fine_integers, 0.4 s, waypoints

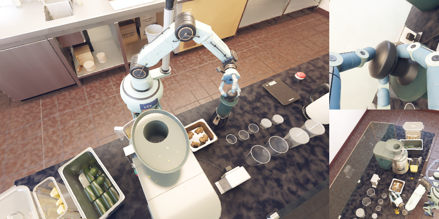R 430 350 295, 84 -54 -11, -11 4 -99, 34, tips 0 -22 144, 24 14 146, -24 13 145. Camera 790 -197 967, -52 23 -83, 42 91 -1
42959,35003,29513,-9608,17148,-15526,3437,0,-2164,14404,2352,1357,14556,-2359,1264,14548

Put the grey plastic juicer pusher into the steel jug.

42842,34906,27230,-9660,17173,-15540,1980,0,-138,13378,-967,-699,12265,1145,-343,12345
